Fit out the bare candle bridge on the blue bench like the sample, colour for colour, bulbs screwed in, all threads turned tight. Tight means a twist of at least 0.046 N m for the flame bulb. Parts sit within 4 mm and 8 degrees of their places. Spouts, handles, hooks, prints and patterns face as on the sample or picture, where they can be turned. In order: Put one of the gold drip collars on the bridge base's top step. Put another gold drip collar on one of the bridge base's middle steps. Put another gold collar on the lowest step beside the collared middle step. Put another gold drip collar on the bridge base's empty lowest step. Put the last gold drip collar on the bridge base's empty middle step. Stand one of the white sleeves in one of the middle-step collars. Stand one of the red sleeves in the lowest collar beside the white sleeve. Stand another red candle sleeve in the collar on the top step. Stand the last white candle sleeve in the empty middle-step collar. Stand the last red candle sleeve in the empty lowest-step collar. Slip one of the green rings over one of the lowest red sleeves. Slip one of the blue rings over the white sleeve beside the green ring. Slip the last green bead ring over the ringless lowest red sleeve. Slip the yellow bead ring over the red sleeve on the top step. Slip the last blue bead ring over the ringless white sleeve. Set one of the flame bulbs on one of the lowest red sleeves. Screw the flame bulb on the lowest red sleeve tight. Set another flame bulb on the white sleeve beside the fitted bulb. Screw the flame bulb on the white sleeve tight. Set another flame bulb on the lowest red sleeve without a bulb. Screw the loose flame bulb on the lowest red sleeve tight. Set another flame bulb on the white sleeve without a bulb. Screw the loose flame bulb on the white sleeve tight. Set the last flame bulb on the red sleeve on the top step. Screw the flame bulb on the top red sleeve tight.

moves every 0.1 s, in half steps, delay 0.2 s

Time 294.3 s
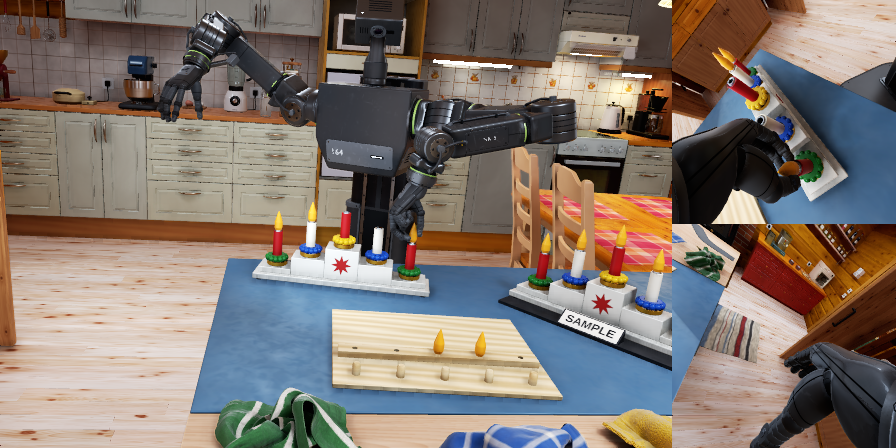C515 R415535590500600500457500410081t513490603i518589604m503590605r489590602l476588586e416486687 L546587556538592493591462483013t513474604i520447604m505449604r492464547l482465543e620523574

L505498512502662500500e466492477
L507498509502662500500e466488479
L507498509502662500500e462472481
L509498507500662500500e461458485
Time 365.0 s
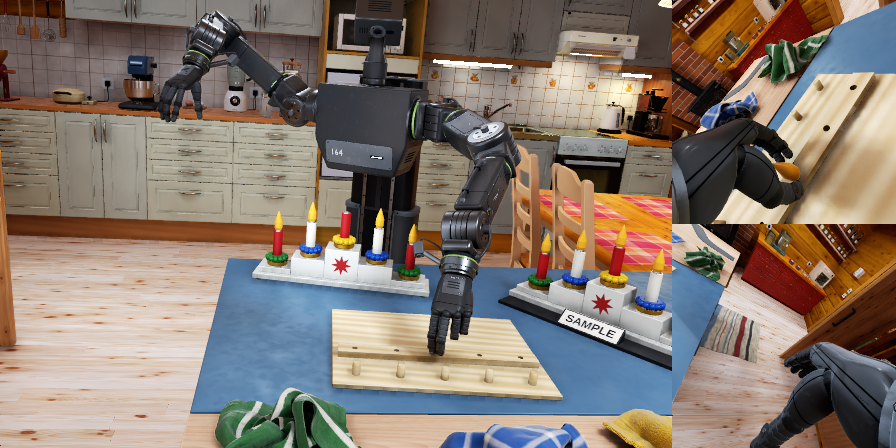C515 R415535590500600500457500410081t513490603i518589604m503590605r489590602l476588586e416485687 L548610472500600500531500595026t513480604i520442605m506441605r492467555l482467550e585538557

Li500505500m500505500
Lt500497500i500505500
Lt500497500i500505500m500505500
Lt500496500i500504500m500505500
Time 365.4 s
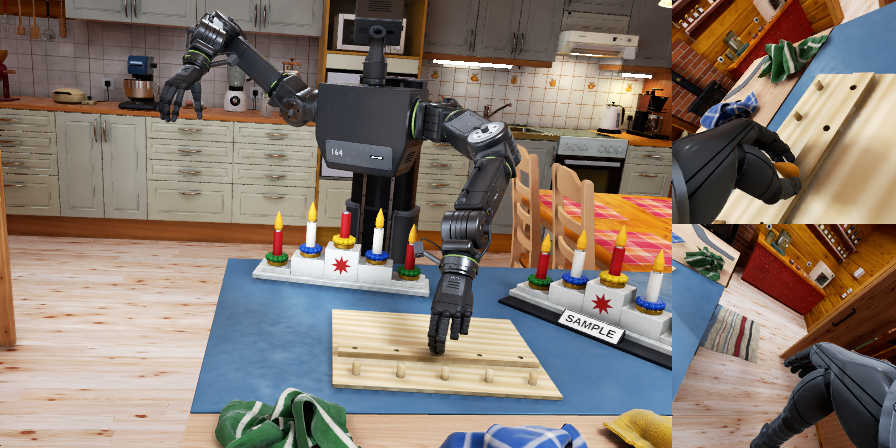C515 R415535590500600500457500410081t513490603i518589604m503590605r489590602l476588586e416485687 L548610472500600500531500595016t513476604i520448605m506447605r492467555l482467550e585538557

Lt500498499i500501499m500501499
Lt500492498i499503499m499502499r500500499l500500499
Lt501487496i499505498m499504497r500500497l501500498
Lt501487496
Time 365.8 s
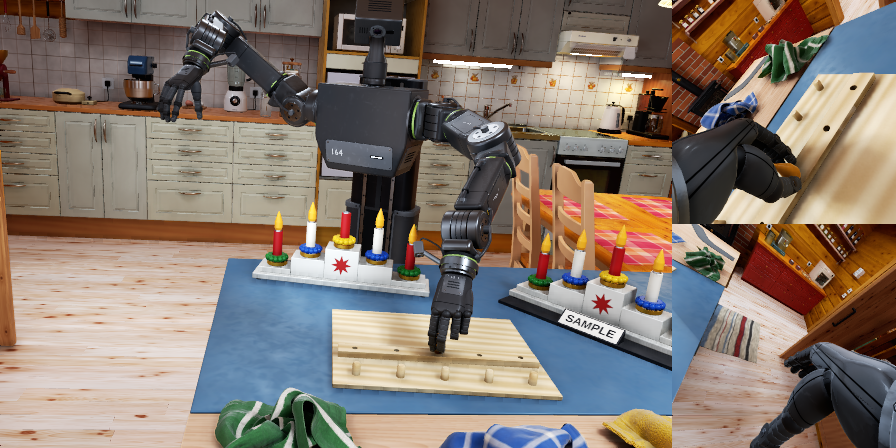C515 R415535590500600500457500410081t513490603i518589604m503590605r489590602l476588586e416485687 L548610472500600500531500595013t513475604i520451605m505449605r492467555l482467550e585538557

L500488504t501487496i499507497m500507497l501499498
L500472504r500500498l501500498
L499452508500498500500r500500498
L494432519500496500500i498506498r500500498l500500498
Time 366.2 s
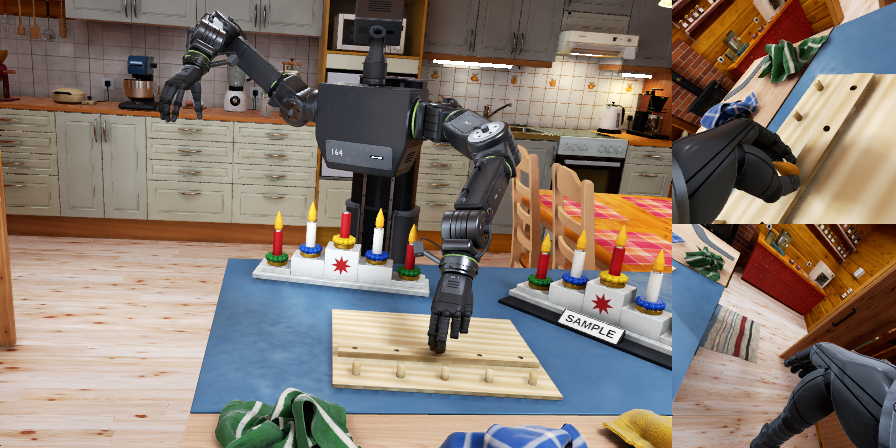C515 R415535590500600500457500410081t513490603i518589604m503590605r489590602l476588586e416485687 L548609472500600500531500595010t513473604i520451605m505450605r492467552l482467547e585538557

L484422544500492500500e547444510
L470424577500488500500r500500498l500500498e566446519
L459430604500486500500e570454522
L450434619500482500500e560458523
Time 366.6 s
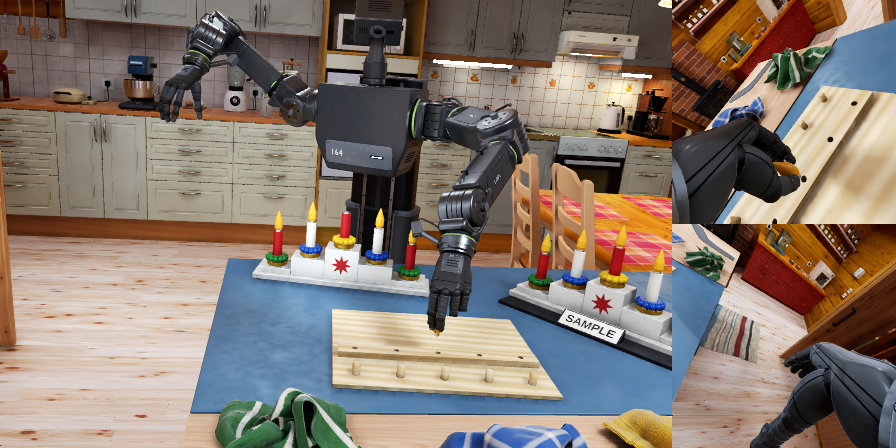C515 R415535590500600500457500410081t513490603i518589604m503590605r489590602l476588586e416485687 L547600475500600500529500596011t513473604i520451605m505450605r492467550l482467545e589531558

L444438627500480500500i499507498r500499499l500499499e544458520
L443442629500478500500e527460516
L443446631500476500500e513462511
L443448633500474500500e501464506
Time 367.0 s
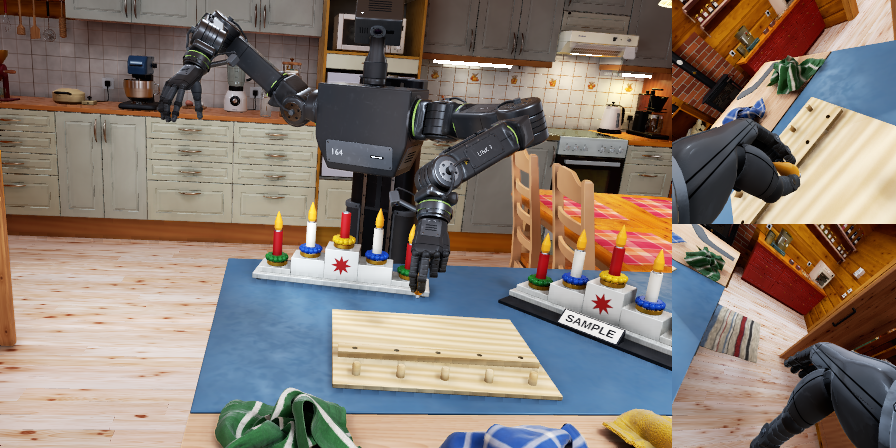C515 R415535590500600500457500410081t513490603i518589604m503590605r489590602l476588586e416485687 L539590493501600500520500598010t513473604i520451605m505450605r492466549l482466544e599524561

L443448635500472500500r500499499l500499499e486464501
L443450635500472500500e470454499
L443450635502472500500e454440498
L443452635502474500500e434418502
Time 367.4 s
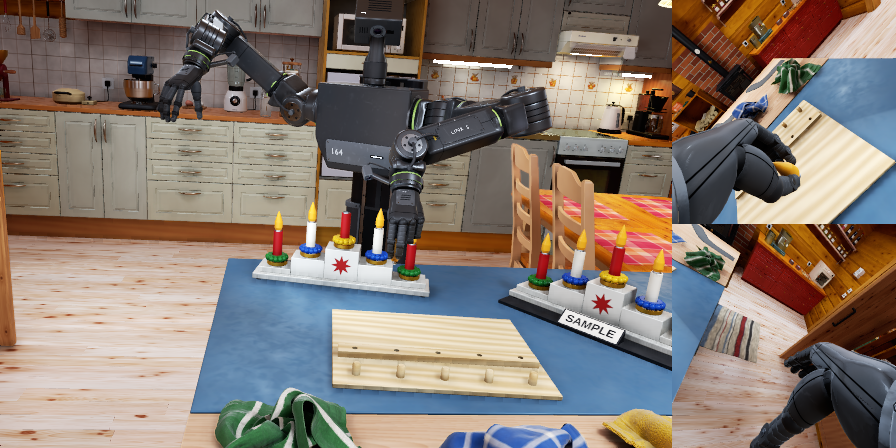C515 R415535590500600500457500410081t513490603i518589604m503590605r489590602l476588586e416485687 L529581515500600499504501600010t513473604i520451605m505450605r492465548l482465543e600516563

L443454635502476500500r499499499e416402509
L445456635502478498500e402384522
L449460631502480498500e393382535
L452464622502482498500e391388545
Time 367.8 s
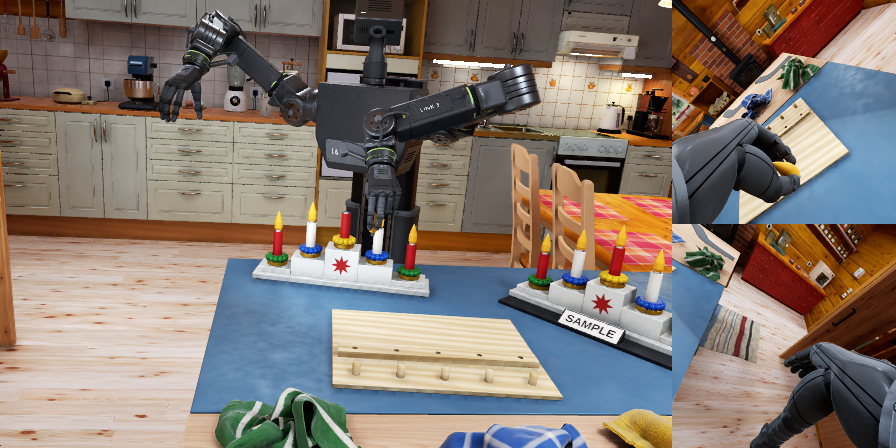C515 R415535590500600500457500410081t513490603i518589604m503590605r489590602l476588586e416485687 L521575533499600499492501600010t513473604i520451605m505450605r492465547l482465543e593507563

L459472610502484498500e398402551
L466480595502488498500e408420550
L472490577502492500500e423440545
L479500556502494500500e439460535
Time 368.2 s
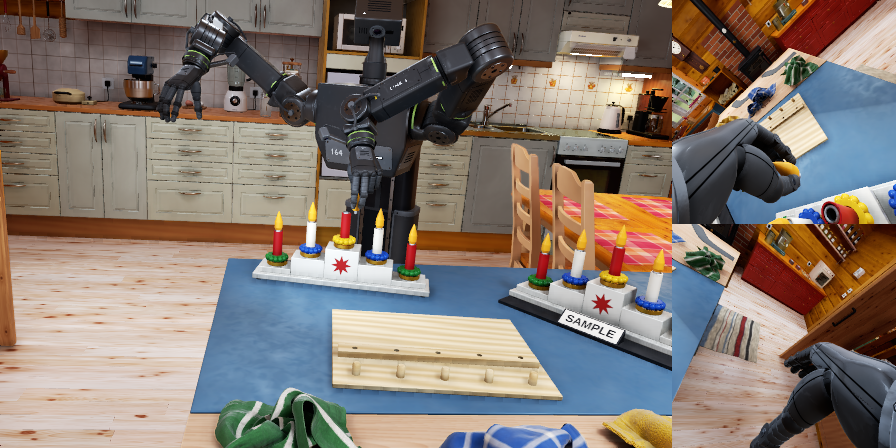C515 R414535591500600500457500410081t513490603i518589604m503590605r489590602l476588586e416485687 L512569553500600499482501598010t513473604i520451605m505450605r491464547l482465543e573487571

L487506535e456476524
hold
hold
L502500504
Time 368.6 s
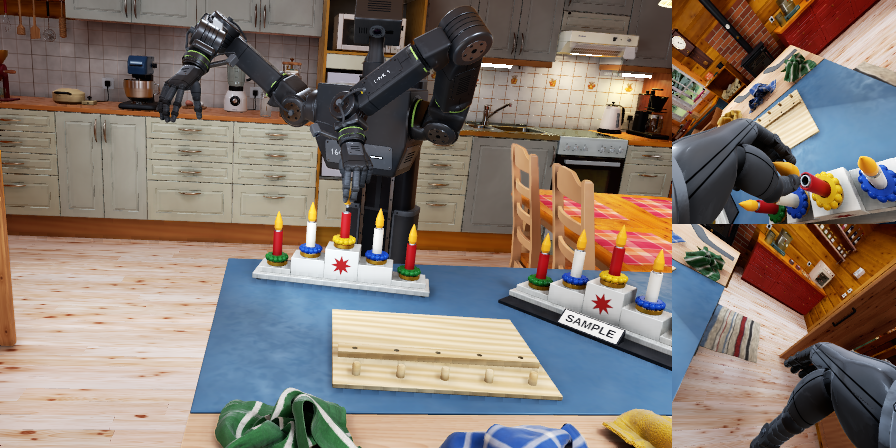C515 R414535591500600500457500410081t513490603i518589604m503590605r489590602l476588586e416485687 L509569560500600500480500598010t513473604i520451605m505450605r491464547l482465543e566482575

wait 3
L502500502
hold
L504500500
L504500500
hold
hold
L502504504494500501500
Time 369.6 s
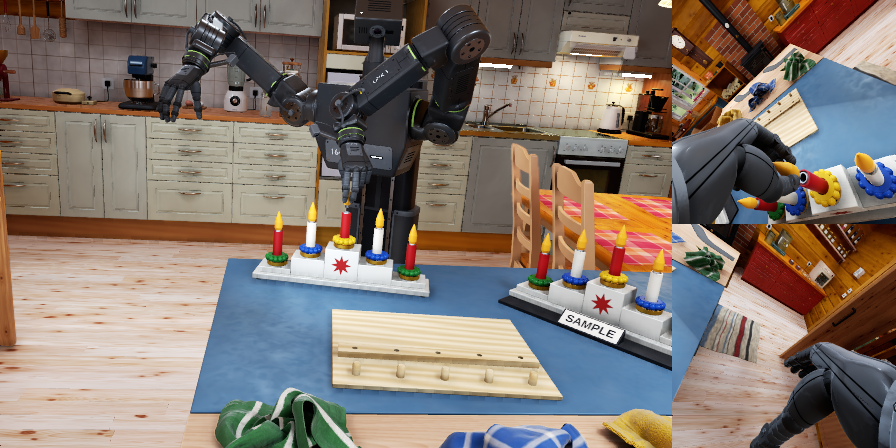C515 R414535591500600500457500410081t513490603i518589604m503590605r489590602l476588586e416485687 L509570561500600500480500598010t513473604i520451605m505450605r491464547l482465543e565481576

L500510504490500501500
L500512504
L500512504494502501500
L502510502498512500500
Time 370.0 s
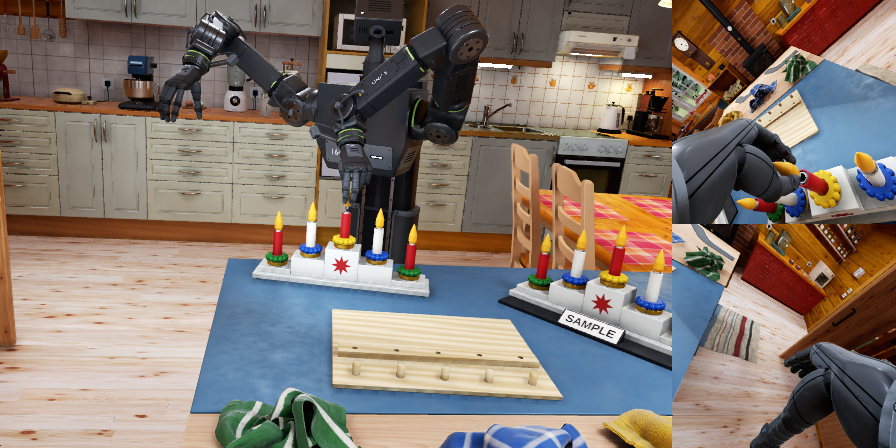C515 R415535591500600500457500410081t513490603i518589604m503590605r489590602l476588586e416485687 L509571561500600497480503598010t513473604i520451605m505450605r491464547l482465543e564481576

L504508502500524500500
L504506502500546500500
L504502502500570500500
L502500504500600500500e618546466
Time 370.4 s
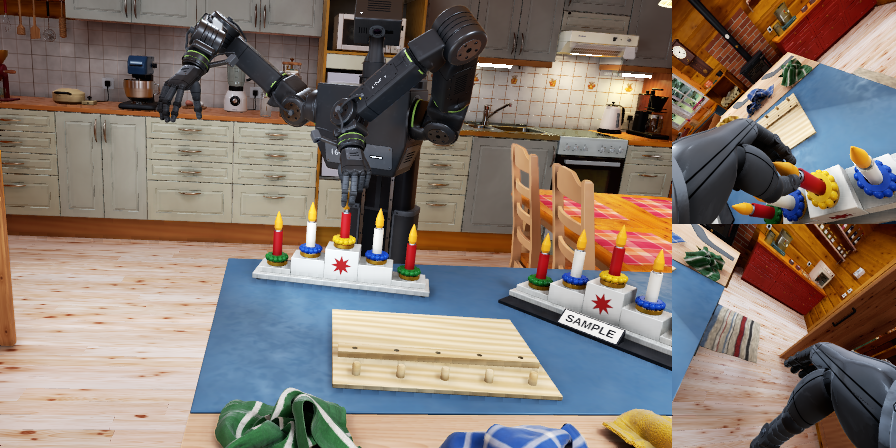C515 R414536591500600500457500410081t513490603i518589604m503590605r489590602l476588586e416485687 L509573561500600496487504599010t513473604i520451605m505450605r491464547l482465543e563482575

L502502504500626500500e666592450
L504502504500642502500e692634450
L504502502500648502500e684648467
L506500501498644502500e647630488
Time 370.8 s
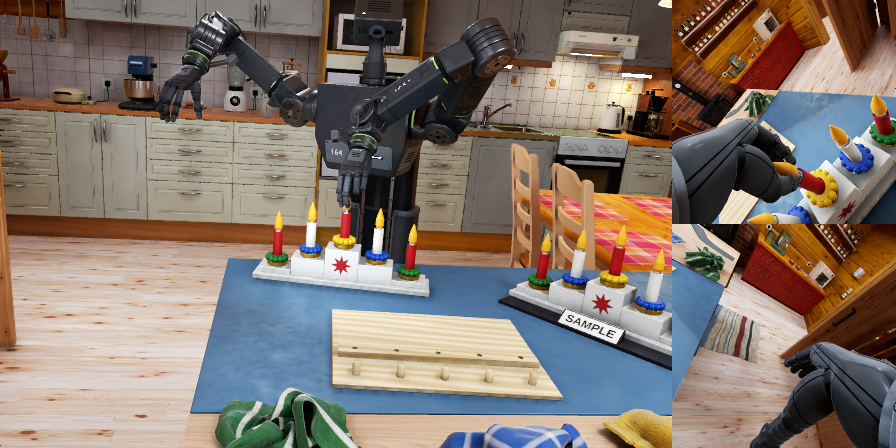C515 R415535591500600500457500410081t513490603i518589604m503590605r489590602l476588586e416486687 L509573561499600498539503592010t512473604i520452605m505449605r491464547l482465543e578487571

L506502499498636504500
L504500500498628504500e560568501
L502500498499622506500t501490497e531576491
L502500496501620506500
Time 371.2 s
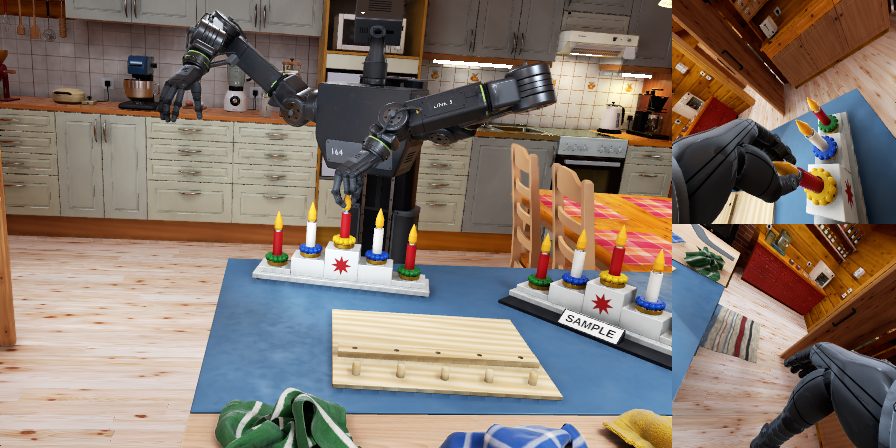C515 R415535590500600500457500410081t513490603i518589604m503590605r489590602l476588586e416485687 L510573561499600500592501539010t512472604i520451605m505449605r491464547l482465543e602506567

L502500498502630506500
L502500500504642504500
L500500500504650504500e416550457
L500500500506652503500e392534457
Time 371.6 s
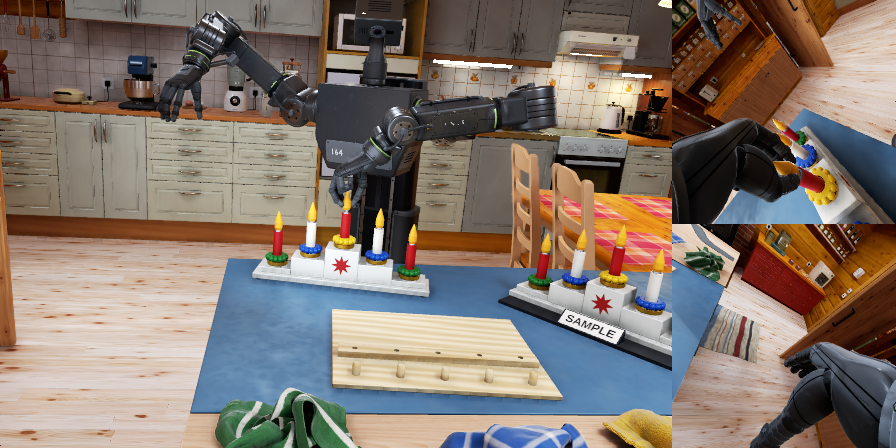C515 R415535591500600500457500410081t513490603i518589604m503590605r489590602l476588586e416486687 L510573561499600500597501474010t513472604i520451605m505449605r491464547l482465543e605517566

L500500502506636503500e391514465
L500500502506612503500e400490476
L500498502504574502500
hold
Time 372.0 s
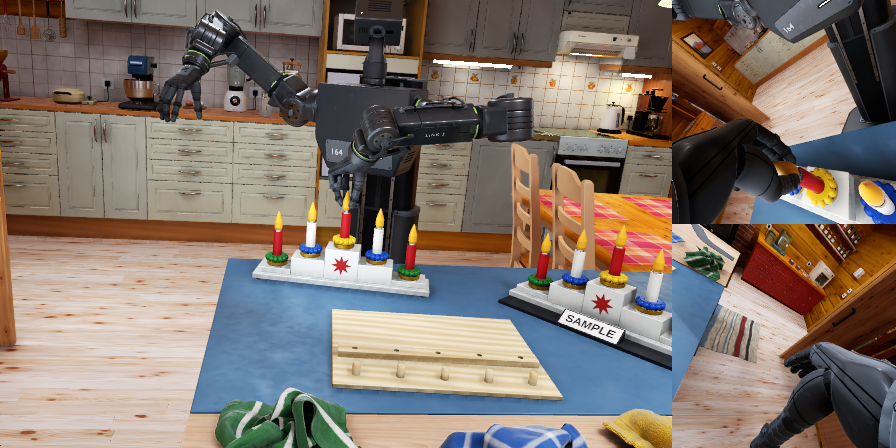C515 R415535590500600500457500410081t513490603i518589604m503590605r489590602l476588586e416485687 L510573561499600503546503411010t513472604i520451605m505449605r491464547l482465543e589522559

L500498502502518500500
hold
hold
hold
